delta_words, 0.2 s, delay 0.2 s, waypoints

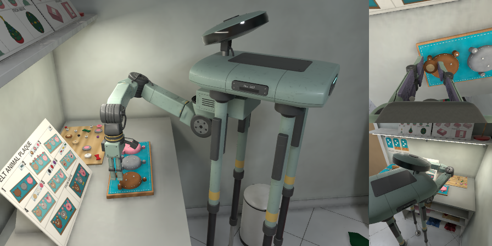R -248 658 949, 0 100 1, 6 -1 100, 32. Base. Camera 752, 0 43 90, 100 -1 0

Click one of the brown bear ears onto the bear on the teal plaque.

R right 2 down 6 near 4 cw 1 close 9 B500500500
